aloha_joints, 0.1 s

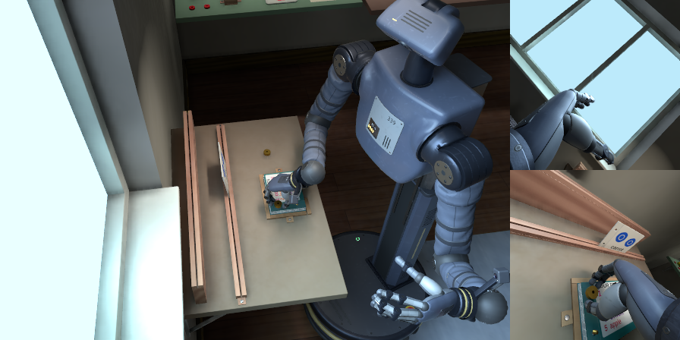R joints 5 21 -51 121 -22 -114 95, 369 -153 47, 0 0 -100, 62 -78 0, 30, tips 14 24 124, 24 69 125, 6 69 125, -10 42 58, -22 41 53. L joints -3 13 62 128 104 -70 36, 392 380 443, 48 -87 13, -83 -50 -26, 96, tips 15 12 123, 21 -106 124, 4 -106 125, -13 -107 122, -28 -104 102. Torso joints 783. Camera 826 687 1313, -27 -60 -75, -90 43 -2
[-0.047, 0.219, 1.075, 2.228, 1.815, -1.219, 0.637, 1.00, 0.015, 0.012, 0.123, 0.021, -0.106, 0.124, 0.004, -0.106, 0.125, -0.013, -0.107, 0.122, -0.028, -0.104, 0.102, 0.080, 0.373, -0.884, 2.121, -0.377, -1.995, 1.651, 0.31, 0.014, 0.024, 0.124, 0.024, 0.069, 0.125, 0.006, 0.069, 0.125, -0.010, 0.042, 0.058, -0.022, 0.041, 0.053, 0.783]

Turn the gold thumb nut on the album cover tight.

[-0.047, 0.218, 1.074, 2.229, 1.814, -1.219, 0.637, 1.00, 0.015, 0.012, 0.123, 0.021, -0.106, 0.124, 0.004, -0.106, 0.125, -0.013, -0.107, 0.122, -0.028, -0.104, 0.102, 0.080, 0.390, -0.891, 2.132, -0.367, -1.975, 1.632, 0.33, 0.014, 0.023, 0.124, 0.024, 0.069, 0.125, 0.006, 0.069, 0.125, -0.010, 0.041, 0.063, -0.021, 0.039, 0.057, 0.784]
